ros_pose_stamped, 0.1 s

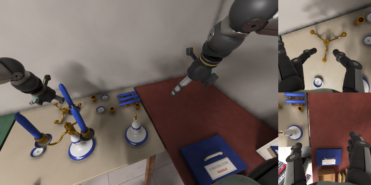R 427 -359 313, 33 -10 -94, 6 -99 13, 126, tips 0 -75 145, 23 74 147, 0 74 147, -23 74 147. L 723 250 152, 46 1 -89, -31 -94 -17, 44, tips 0 32 144, 23 -102 129, 0 -30 146, -23 -103 129. Base. Camera 126 -29 621, 71 -25 -65, -34 -94 0
right_pose: {position: {x: 0.4273, y: -0.3585, z: 0.3128}, orientation: {x: 0.983, y: 0.039, z: 0.167, w: 0.058}}
right_gripper: {position: 0.1261}
right_thumb: {thumb_x: 0.0000, thumb_y: -0.0753, thumb_z: 0.1451}
right_index: {index_x: 0.0230, index_y: 0.0736, index_z: 0.1467}
right_middle: {middle_x: 0.0000, middle_y: 0.0736, middle_z: 0.1467}
right_ring: {ring_x: -0.0230, ring_y: 0.0736, ring_z: 0.1467}
left_pose: {position: {x: 0.7233, y: 0.2497, z: 0.1524}, orientation: {x: -0.957, y: 0.172, z: -0.231, w: 0.047}}
left_gripper: {position: 0.0444}
left_thumb: {thumb_x: 0.0000, thumb_y: 0.0324, thumb_z: 0.1443}
left_index: {index_x: 0.0230, index_y: -0.1024, index_z: 0.1291}
left_middle: {middle_x: 0.0000, middle_y: -0.0297, middle_z: 0.1462}
left_ring: {ring_x: -0.0230, ring_y: -0.1028, ring_z: 0.1291}
base: {forward: 0.0000, left: 0.0000, turn_left: 0.000}

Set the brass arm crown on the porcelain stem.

right_pose: {position: {x: 0.4343, y: -0.3588, z: 0.3097}, orientation: {x: 0.984, y: 0.039, z: 0.164, w: 0.058}}
left_pose: {position: {x: 0.7289, y: 0.2494, z: 0.1473}, orientation: {x: -0.957, y: 0.172, z: -0.229, w: 0.046}}
left_gripper: {position: 0.0446}
left_thumb: {thumb_x: 0.0000, thumb_y: 0.0322, thumb_z: 0.1443}
left_index: {index_x: 0.0230, index_y: -0.1018, index_z: 0.1298}
left_middle: {middle_x: 0.0000, middle_y: -0.0305, middle_z: 0.1461}
left_ring: {ring_x: -0.0230, ring_y: -0.1027, ring_z: 0.1292}
base: {forward: 0.0245, left: -0.0010, turn_left: -0.004}
